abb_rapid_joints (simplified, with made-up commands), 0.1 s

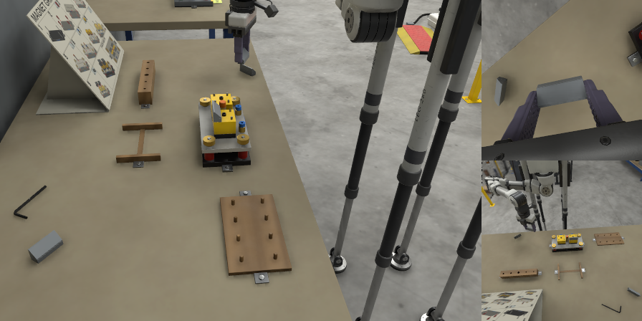R joints 90 97 -75 135 -74 95 70, 543 -119 123, 0 0 -100, 39 92 0, 56. Torso joints 620. Base. Camera 688 1062 608, -10 -81 -58, -99 11 2
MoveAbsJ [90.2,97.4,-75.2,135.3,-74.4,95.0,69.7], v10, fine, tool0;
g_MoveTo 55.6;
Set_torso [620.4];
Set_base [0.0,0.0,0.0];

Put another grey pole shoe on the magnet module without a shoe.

MoveAbsJ [81.5,99.1,-73.4,133.4,-72.0,95.5,71.6], v400, fine, tool0;
g_MoveTo 45.7;
Set_base [-0.2,-0.2,0.0];
